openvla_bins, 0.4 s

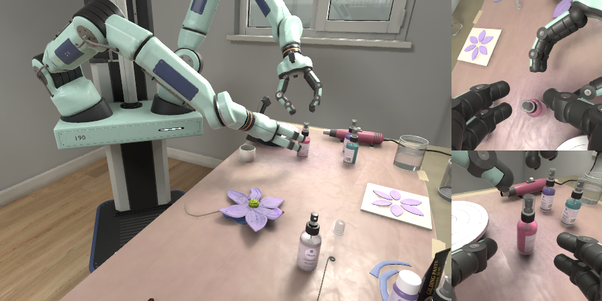R 197 -42 927, 76 22 61, 52 36 -78, 74, tips 0 -49 177, 15 47 178, -15 47 178. L 245 -141 934, 13 97 -21, -96 18 24, 40, tips 0 32 177, 15 -30 178, -15 -30 178. Camera 1180, 1 -91 -41

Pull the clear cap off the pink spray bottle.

131 129 130 128 127 127 124 128 128 128 128 128 128 128 128 128 128 128 128 128 128 128 67 128 128 128 128 128 128 128 128 128
